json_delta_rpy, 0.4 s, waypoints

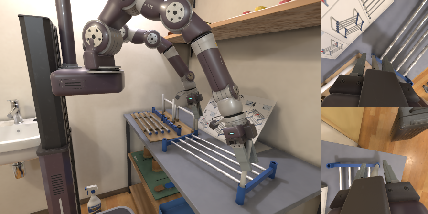R 425 -528 151, 17 -40 -90, -93 -36 -2, 48. L 565 -75 152, 22 -28 -94, -78 -62 0, 48. Base. Camera -12 -841 446, 39 88 -26, 92 -40 2

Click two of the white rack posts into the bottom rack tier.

{"right": {"position": {"x": -1.7, "y": 3.1, "z": 3.0}, "rotation": {"roll": 0.3, "pitch": 0.3, "yaw": 0.0}}, "left": {"position": {"x": -1.1, "y": 1.4, "z": 2.0}, "rotation": {"roll": 0.0, "pitch": 0.3, "yaw": 0.0}}, "base": {"forward": 0.1, "left": 0.0, "turn_left": 0.0}}
